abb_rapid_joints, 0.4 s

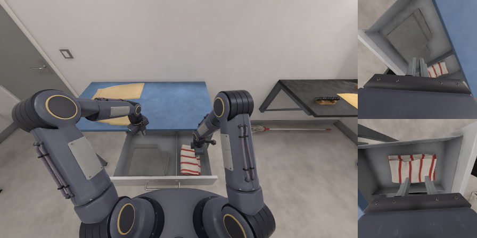R joints -22 56 -18 110 -14 20 114, 422 -124 195, 1 0 -100, -100 -1 -1, 40. L joints 4 35 4 98 -30 51 71, 482 227 330, -1 0 -100, 78 -62 0, 9. Torso joints 592. Base. Camera 52 0 960, 66 -1 -75, -1 -100 0
T_ROB_R: MoveAbsJ [-22.2,56.2,-18.4,109.6,-14.3,19.6,114.3], vmax, fine, tool0;
T_ROB_R: g_MoveTo 39.7;
T_ROB_L: MoveAbsJ [3.9,35.3,4.4,98.4,-29.7,50.6,71.0], vmax, fine, tool0;
T_ROB_L: g_MoveTo 9.0;
Set_torso [592.3];
Set_base [0.0,0.0,0.0];

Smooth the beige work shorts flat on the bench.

T_ROB_R: MoveAbsJ [-24.8,48.2,-18.2,109.0,-13.1,29.0,113.3], vmax, fine, tool0;
T_ROB_R: g_MoveTo 29.7;
T_ROB_L: MoveAbsJ [-0.9,39.4,2.2,93.0,-28.0,52.0,89.8], vmax, fine, tool0;
T_ROB_L: g_MoveTo 13.0;
